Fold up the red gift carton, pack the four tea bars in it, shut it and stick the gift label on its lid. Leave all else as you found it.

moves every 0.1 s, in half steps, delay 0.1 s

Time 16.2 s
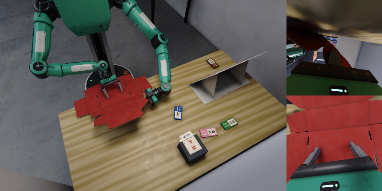C556 R441744414533572439412500452100e336682423 L479730385412521458543500410000e523697500

L464448553e541484549
L466456563e541488556
L467466569e536492556
L463476571e532492556
L463484571e526492554
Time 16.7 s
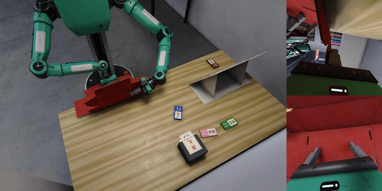C556 R441744414533572439412500452100e336682423 L470718399411521459542500409000e533694513

L462494572e523494551
L460508573e519496549
L458520574
L461524566
L472518543
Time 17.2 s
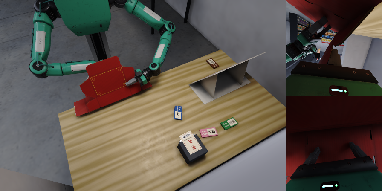C556 R441743415534572439413499451100e336681423 L462718418411520459542499409000e539693528

L489506510504500498500
L508490465
R497512495 L527478427
L542480408
L550496407
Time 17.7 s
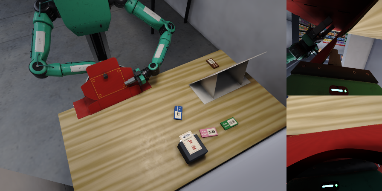C556 R440745414534573440413501451100e335682423 L462718417410520460540500409000e538694526

L556514413e473500431
L559528425
L564546449
L565560469
L566566479501490497500
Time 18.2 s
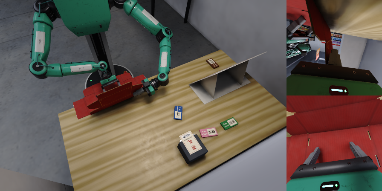C556 R440745414534573440413501451100e335682423 L477722397411520460541500409000e531695510

L564564480500478500540
L563552474500458500540
L557534466499444498540e497534544
L538514477499458498540e497526535
L515502490500482500533e495514513
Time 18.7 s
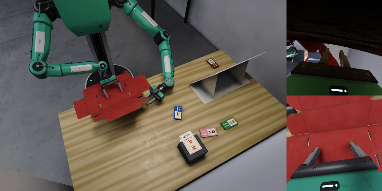C556 R440745414534573440413501451100e335682423 L494737390424521438563500422042e528701514

L503498496
hold
hold
hold
R498512501 L486498545500506500500
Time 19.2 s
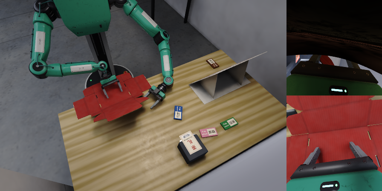C556 R440745414534573440413501451100e335682423 L496737389429521433569500427075e528703516

R499514503 L470498586500514500500
L453498592500524500500
L438500568500532500500
L432500542500534500500e497496484
R498514501 L430500525500532500500
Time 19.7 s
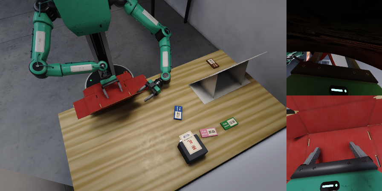C556 R440745414534572440413501451100e335682423 L486737405418521446555500416074e531703525

L433498508500520500500
L439500494
L452500479
L461500470
L464498471
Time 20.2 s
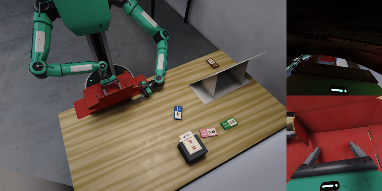C556 R440745414534572440413501451100e335682423 L471737405412521457544500410075e528704519

L463498483500500500460
L461498512500500500460
L466498539500500500460
L478500537500500500460
L491500518500500500475
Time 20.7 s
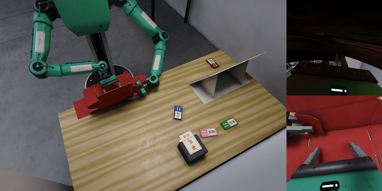C556 R440745414534572440413501451100e335682423 L462737406412521457544500410015e526706518

hold
L498500501499498498540
L496502511500498496540e510492506
L492504520503498492540e517486512
L489502528505498488540e524478513
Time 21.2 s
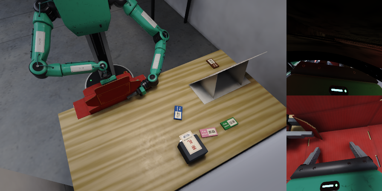C556 R440745414534572440413501451100e335682423 L461738408413523457544500410044e527705520

L485500529508500485533
L487498528510500480500
L488500526510500475500
L491510518512500474500
L493522512512502474500
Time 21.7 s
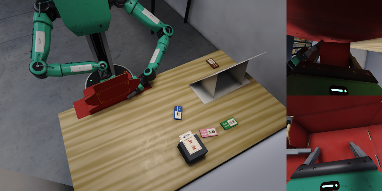C556 R440745414535572440413501451100e335682423 L458738414419541458545500411083e535697522

L493532512512502479500
L492538511509504482500
L492540511505504488500
L492534506
R498500501500500500500 L500496496500500500500
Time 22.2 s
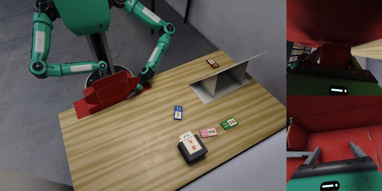C556 R440745414535572440413501451100e335683423 L458743416424553462545501411084e537691519

L502492495500498500500
hold
hold
hold
R498502501500500500468
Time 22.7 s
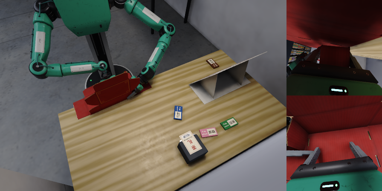C556 R441745414535572440413501451100e335683423 L458742415424553462545501411084e537691519

hold
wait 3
R496504502
R496506502 L497502504499500498500
R496508502 L494506505498500496500
R496510502 L492512506500502496500
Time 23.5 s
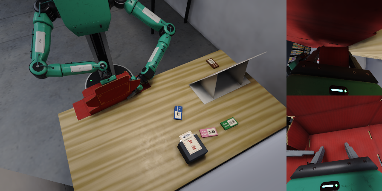C556 R441745414535571439413501450068e335683424 L458742415424553462545501411084e537691519

L494514505
L496514502
L498514501
L498510501
hold
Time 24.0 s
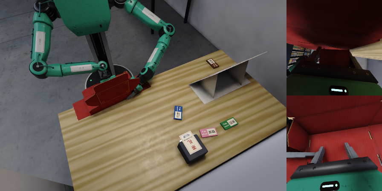C556 R441745414535571439413501450068e335683424 L457744416425554462545500410084e537692518

L499510503
hold
hold
L499514503
R495504504503502501460 L499516503
R487474520504502500460
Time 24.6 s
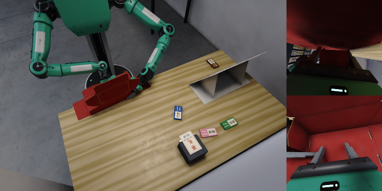C556 R441745414536571439413501450068e335683424 L457745416424553463545501411084e536692518

R476444543505502496460e479480493 L499516503
R466446568509506487460e464494500
R457476590515508480500e453524514
R451496601518510473500e443546525
R451500604519510471500e441552533
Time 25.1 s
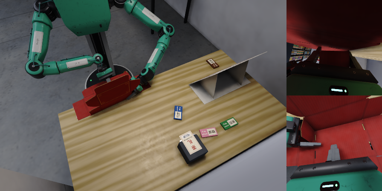C556 R434737427539572443412511454000e328683424 L457745416424553463545502411084e536692518

R452502603519512471500e443554539
R454504602519512471500e446554544
R460514595516510474500e451554546
R468530580515508480500e458554547
R487560555509504487500e476550543
